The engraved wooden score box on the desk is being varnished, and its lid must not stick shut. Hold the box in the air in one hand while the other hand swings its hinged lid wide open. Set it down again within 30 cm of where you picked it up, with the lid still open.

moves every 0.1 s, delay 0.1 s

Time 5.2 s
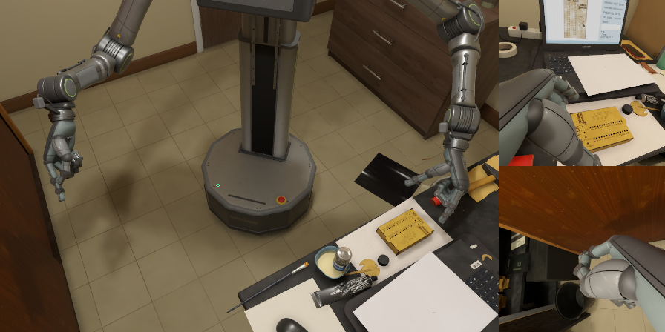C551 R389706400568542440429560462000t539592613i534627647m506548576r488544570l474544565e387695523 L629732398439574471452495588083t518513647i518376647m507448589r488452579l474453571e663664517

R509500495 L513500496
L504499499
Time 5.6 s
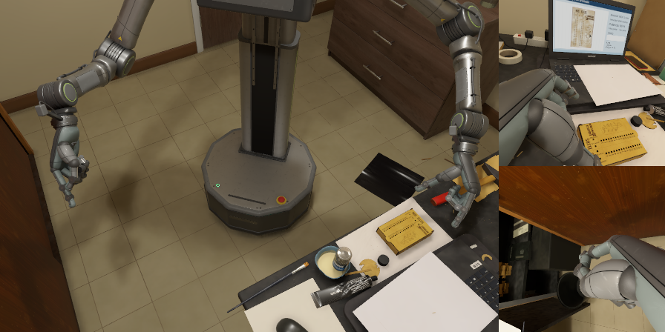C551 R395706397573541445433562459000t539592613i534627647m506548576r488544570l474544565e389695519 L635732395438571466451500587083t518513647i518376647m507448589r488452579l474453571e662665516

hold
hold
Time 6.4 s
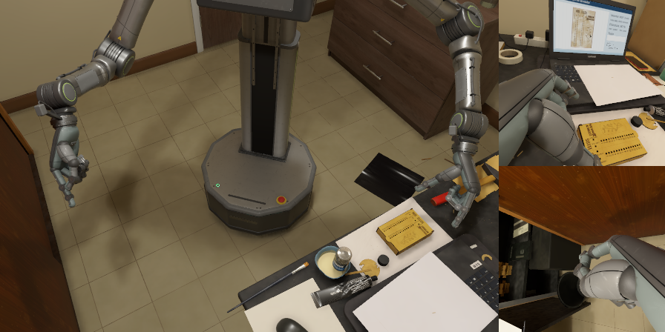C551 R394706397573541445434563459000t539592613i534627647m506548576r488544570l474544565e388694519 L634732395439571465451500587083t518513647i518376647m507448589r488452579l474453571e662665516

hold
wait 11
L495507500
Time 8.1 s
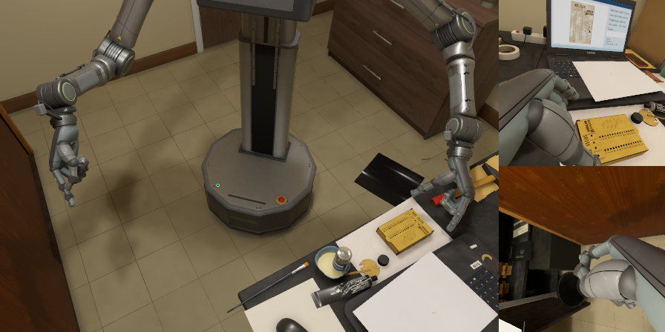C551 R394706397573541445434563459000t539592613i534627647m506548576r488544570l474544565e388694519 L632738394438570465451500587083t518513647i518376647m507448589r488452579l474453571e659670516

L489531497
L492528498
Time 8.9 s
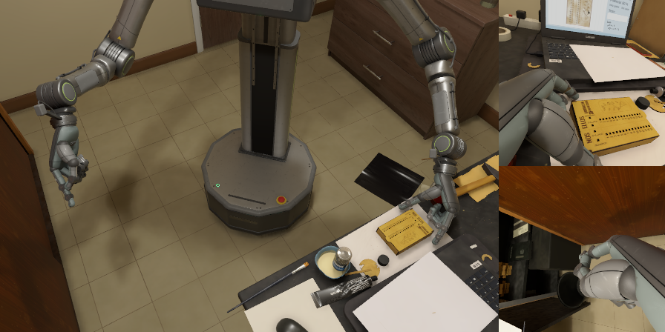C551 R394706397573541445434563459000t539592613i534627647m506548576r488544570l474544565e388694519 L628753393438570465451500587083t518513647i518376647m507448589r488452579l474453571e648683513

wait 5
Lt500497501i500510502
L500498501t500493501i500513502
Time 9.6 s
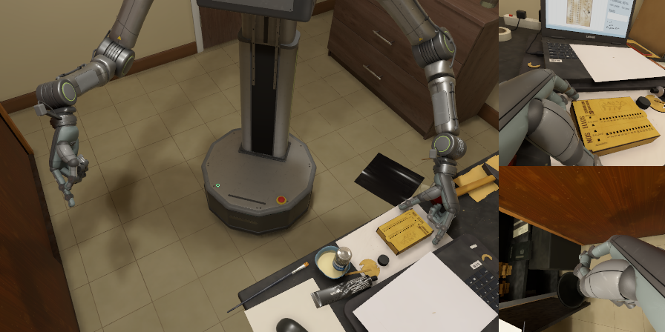C551 R394706397573541445434563459000t539592613i534627647m506548576r488544570l474544565e388694519 L628753393438570465451500587083t518513647i518376647m507448589r488452579l474453571e648683513

Lt500490501i500515501
Lt500489500i500512500
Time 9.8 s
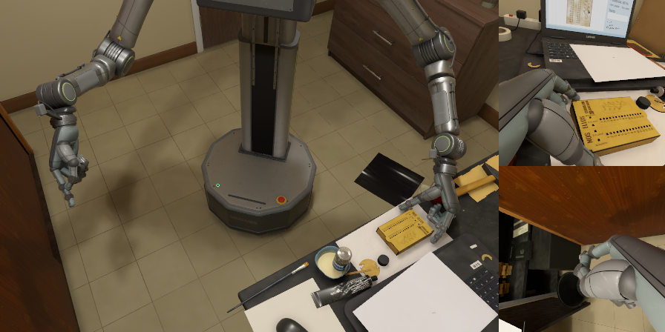C551 R394706397573541445434563459000t539592613i534627647m506548576r488544570l474544565e388694519 L628753393438570465451500587076t518510648i518385649m507448589r488452579l474453571e648683513

Lt500490500i500510500
Lt500490500i500505500
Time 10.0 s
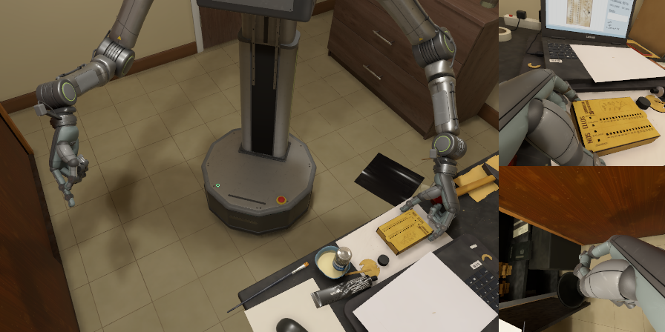C551 R394706397573541445434563459000t539592613i534627647m506548576r488544570l474544565e388694519 L628753393438570465451500587064t518502648i518393649m507448589r488452579l474453571e648683513

Lt500493501i500508501r500500499
Lt501476501i502526499m500500497r500500497l501500498
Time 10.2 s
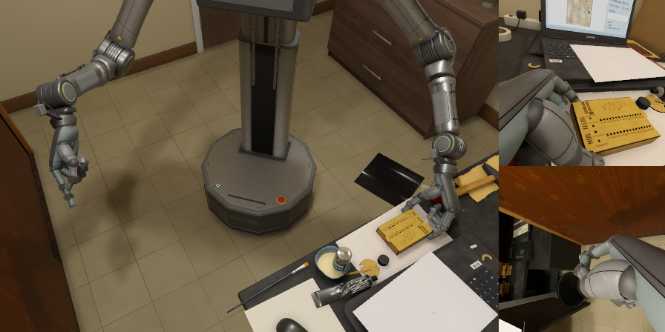C551 R394706397573541445434563459000t539592613i534627647m506548576r488544570l474544565e388694519 L628753393438570465451500587060t518499648i518395649m507448589r488452579l474453571e648683513

Lt502460497i503542493m500500496r500500496l501500497
Lt502453495i504546491
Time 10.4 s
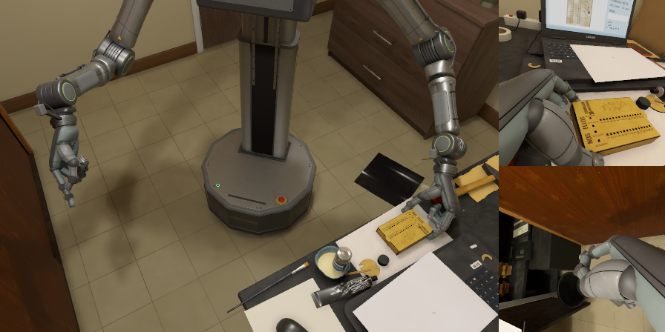C551 R394706397573541445434563459000t539592613i534627647m506548576r488544570l474544565e388694519 L628753393438570465451500587060t518499648i518395649m507448588r488452578l474453571e648683513

Lt502453494i504545490m500500496r500500496l501499497
Lm501500496l501499497
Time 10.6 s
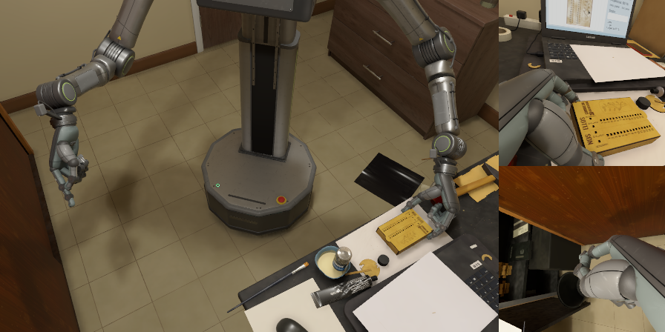C551 R394706397573541445434563459000t539592613i534627647m506548576r488544570l474544565e388694519 L628753393438570465451500587058t518498648i517398649m507448585r488452575l475453568e648683513

Lt503453494r500500497
Lm500500496r500499497l500500497
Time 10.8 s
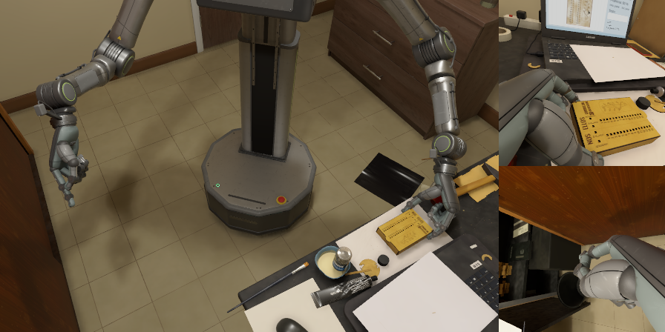C551 R394706397573541445434563459000t539592613i534627647m506548576r488544570l474544565e388694519 L628753393438570465451500587058t518498648i517397649m507448582r488452573l475452566e648683513

hold
Lt502453494m500500496r500499497l500500497
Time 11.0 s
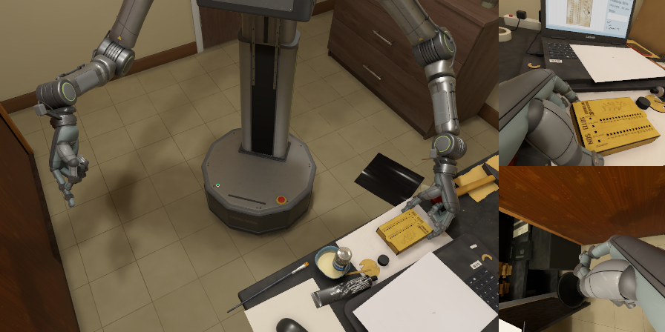C551 R394706397573541445434563459000t539592613i534627647m506548576r488544570l474544565e388694519 L628753393438570465451500587058t518498648i517397649m508448581r488452572l475452565e648683513

hold
Lm500499497r500499497l500499498
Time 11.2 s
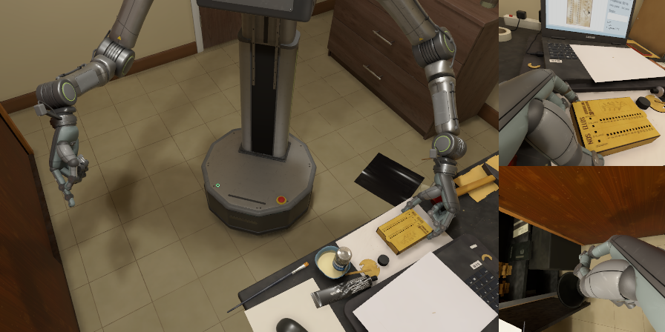C551 R394706397573541445434563459000t539592613i534627647m506548576r488544570l474544565e388694519 L628753393438570465451500587058t518498648i517397649m507448578r488452570l475452563e648683513

hold
hold
Lm499501506r499499499
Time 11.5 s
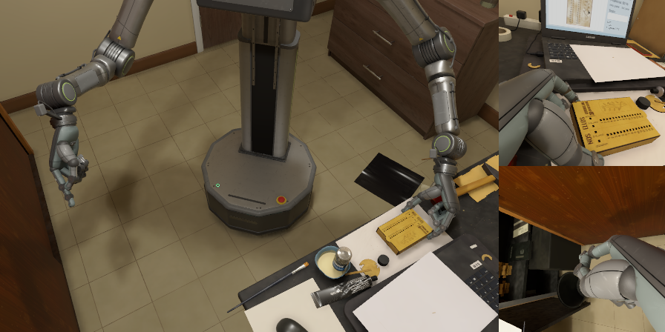C551 R394706397573541445434563459000t539592613i534627647m506548576r488544570l474544565e388694519 L628753393438570465451500587058t518498648i517397649m507447575r489451568l474451561e648683513

Lm500500509
Lm500500509
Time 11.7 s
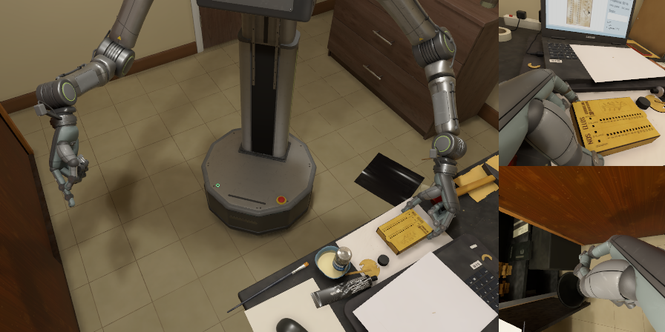C551 R394706397573541445434563459000t539592613i534627647m506548576r488544570l474544565e388694519 L628753393438570465451500587058t518498648i517397649m507448579r488450567l474451561e648683513

Lm500499509
Lm499498509
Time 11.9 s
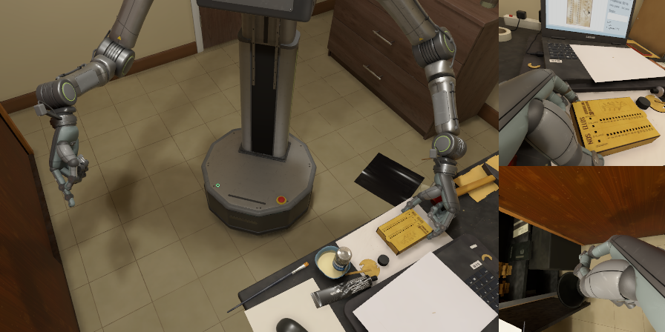C551 R394706397573541445434563459000t539592613i534627647m506548576r488544570l474544565e388694519 L628753393438570465451500587058t518498648i517397649m507447585r488450567l474451561e648683513

Lm499497510
Lm500497510
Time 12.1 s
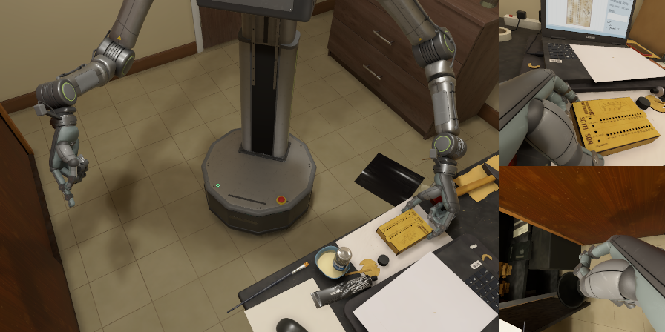C551 R394706397573541445434563459000t539592613i534627647m506548576r488544570l474544565e388694519 L628753393438570465451500587058t518498648i517397649m507446591r488450567l474451561e648683513

Lm500496509
Lm500497508
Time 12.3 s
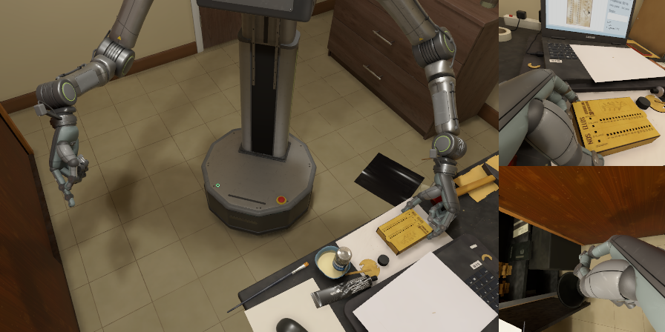C551 R394706397573541445434563459000t539592613i534627647m506548576r488544570l474544565e388694519 L628753393438570465451500587059t518498648i517397649m507445597r488450567l474451561e648683513

hold
hold
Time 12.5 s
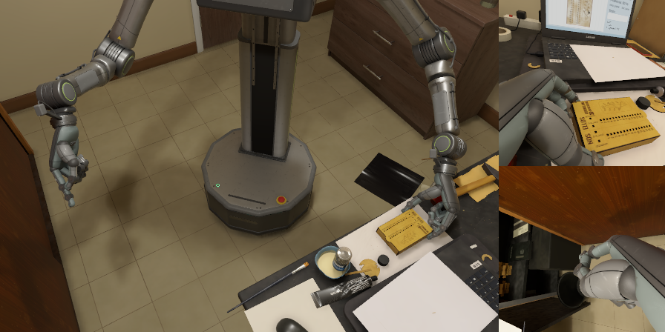C551 R394706397573541445434563459000t539592613i534627647m506548576r488544570l474544565e388694519 L628753393438570465451500587060t518498648i517397649m507443601r488450567l474451561e648683513

Lm500508500
Lm500501505
Lm500499506
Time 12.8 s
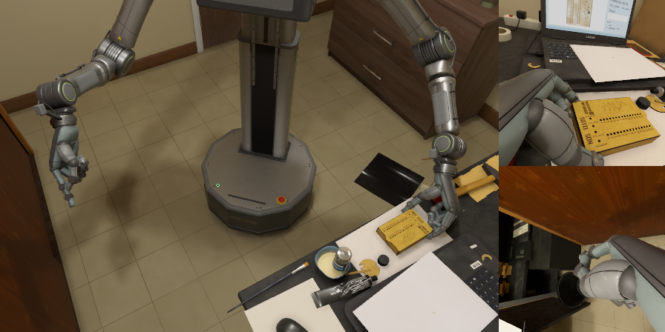C551 R394706397573541445434563459000t539592613i534627647m506548576r488544570l474544565e388694519 L628753393438570465451500587060t518498648i517397649m507444604r488450567l474451561e648683513

Lm500496508
Lm499499506
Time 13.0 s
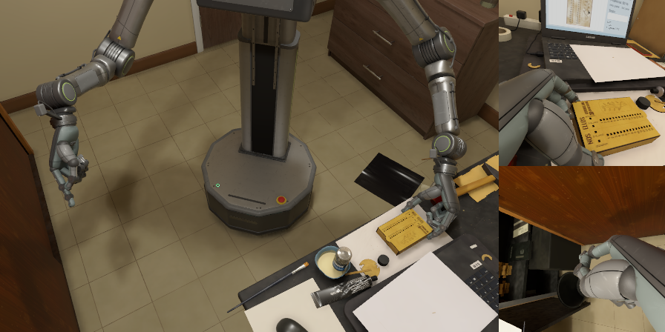C551 R394706397573541445434563459000t539592613i534627647m506548576r488544570l474544565e388694519 L628753393438570465451500587059t518498648i517397649m507445607r488450567l474451561e648683513

Lm499500505
Lm500500505
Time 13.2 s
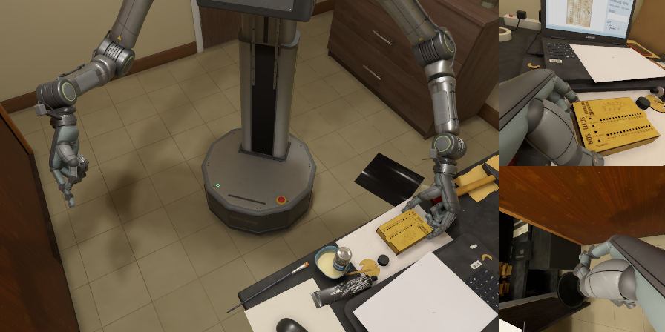C551 R394706397573541445434563459000t539592613i534627647m506548576r488544570l474544565e388694519 L628753393438570465451500587060t518498648i517397649m506443612r488450567l474451561e648683513

hold
hold
